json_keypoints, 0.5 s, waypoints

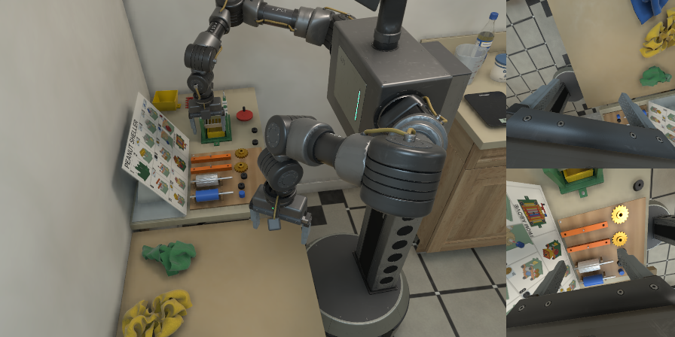R 540 -248 184, 0 0 -100, -100 6 0, 94. L 400 339 314, 1 0 -100, 84 -54 0, 110. Base. Camera 508 874 1059, -7 -71 -70, -99 16 -6
{"right": {"points": [540.5, -247.5, 304.0, 597.4, -251.3, 184.1, 483.6, -244.0, 184.0]}, "left": {"points": [399.6, 339.3, 433.6, 455.1, 304.3, 313.9, 345.5, 374.4, 313.3]}, "base": [0.0, 0.0, 0.000]}

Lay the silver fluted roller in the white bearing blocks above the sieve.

{"right": {"points": [576.1, -145.5, 257.5, 633.4, -149.7, 137.7, 519.5, -142.5, 137.3]}, "left": {"points": [399.9, 340.2, 433.6, 455.3, 305.1, 313.9, 345.8, 375.1, 313.3]}, "base": [0.1, 0.0, -0.001]}
